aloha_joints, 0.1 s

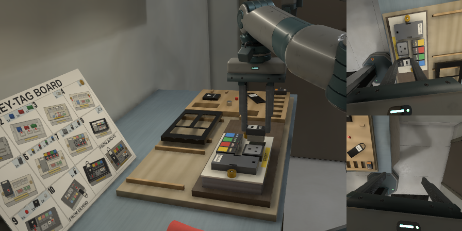R joints 100 62 -80 122 -75 104 -118, 476 -330 216, 0 0 -100, 0 -100 0, 128. L joints 81 78 -71 131 -85 99 -29, 416 404 125, 0 0 -100, 99 13 0, 45. Torso joints 625. Base. Camera 210 1177 469, 46 -81 -36, -88 -46 -7
[1.414, 1.361, -1.245, 2.294, -1.479, 1.722, -0.505, 0.35, 1.753, 1.083, -1.388, 2.130, -1.311, 1.813, -2.054, 1.00, 0.625, 0.000, 0.000, 0.000]

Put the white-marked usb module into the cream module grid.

[1.393, 1.364, -1.256, 2.297, -1.502, 1.701, -0.508, 0.24, 1.753, 1.083, -1.388, 2.130, -1.311, 1.813, -2.054, 1.00, 0.625, 0.000, 0.000, 0.000]
